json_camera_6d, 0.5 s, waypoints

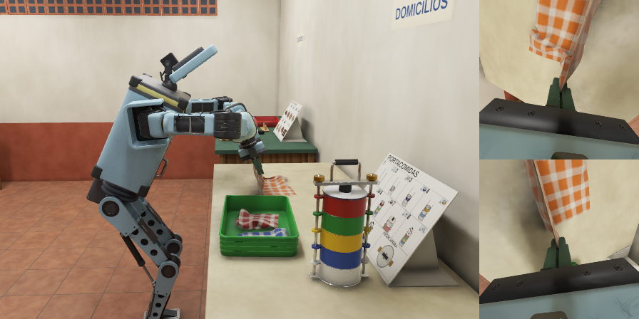R 91 53 1650, 38 91 16, 93 -38 -3, 2. L 80 -14 1898, 38 86 35, -92 39 4, 2. Base. Camera 580, 0 -97 -25
{"right": {"position": [0.091, 0.053, 1.650], "rotation": [-0.030, -0.164, 0.986, 0.926, -0.377, -0.035], "gripper": 0.002}, "left": {"position": [0.080, -0.014, 1.898], "rotation": [0.103, 0.341, -0.934, -0.921, 0.388, 0.040], "gripper": 0.002}, "base": [0.000, 0.000, 0.000]}

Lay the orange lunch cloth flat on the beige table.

{"right": {"position": [0.029, 0.105, 1.658], "rotation": [-0.021, -0.172, 0.985, 0.885, -0.462, -0.062], "gripper": 0.006}, "left": {"position": [0.019, 0.037, 1.908], "rotation": [0.115, 0.338, -0.934, -0.879, 0.472, 0.063], "gripper": 0.000}, "base": [0.000, 0.000, 0.000]}
